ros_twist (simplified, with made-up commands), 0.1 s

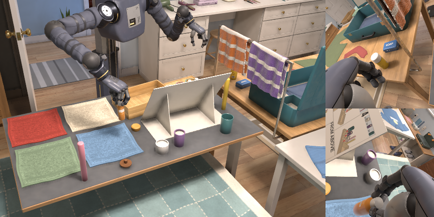R 472 -588 213, 4 1 -100, 93 37 4, 13, tips 15 31 124, 23 59 125, 7 59 125, -10 43 56, -22 42 51. L 429 249 203, 8 1 -100, -98 -17 -8, 42, tips 15 -18 124, 24 -75 125, 6 -75 125, -10 -40 66, -21 -39 59. Base. Camera 1304 -1603 1004, -44 72 -53, 85 53 3

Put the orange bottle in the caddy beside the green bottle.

right_twist: {linear: {x: -0.092, y: 0.183, z: 0.006}, angular: {x: -0.01, y: 0.10, z: 0.00}}
right_gripper: {position: 0.000}
right_thumb: {thumb_x: 0.000, thumb_y: 0.000, thumb_z: 0.000}
right_index: {index_x: 0.000, index_y: 0.000, index_z: 0.000}
right_middle: {middle_x: 0.000, middle_y: 0.000, middle_z: 0.000}
right_ring: {ring_x: 0.000, ring_y: 0.000, ring_z: 0.000}
right_little: {little_x: 0.000, little_y: 0.000, little_z: 0.000}
left_twist: {linear: {x: 0.000, y: 0.000, z: 0.000}, angular: {x: 0.00, y: 0.00, z: 0.00}}
left_gripper: {position: 0.042}
left_thumb: {thumb_x: 0.000, thumb_y: 0.000, thumb_z: 0.000}
left_index: {index_x: 0.000, index_y: 0.000, index_z: 0.000}
left_middle: {middle_x: 0.000, middle_y: 0.000, middle_z: 0.000}
left_ring: {ring_x: 0.000, ring_y: 0.000, ring_z: 0.000}
left_little: {little_x: 0.000, little_y: 0.000, little_z: 0.000}
cmd_vel: {linear: {x: 0.000, y: 0.000}, angular: {z: 0.00}}
